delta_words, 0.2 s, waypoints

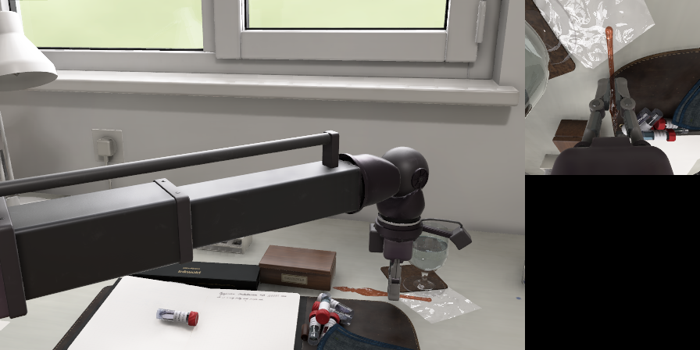R 201 431 749, 0 100 2, -17 2 -99, 5. Camera 459, 0 30 95, 100 1 0

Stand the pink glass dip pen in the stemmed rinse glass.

R up 49 tipaway 0 close 5
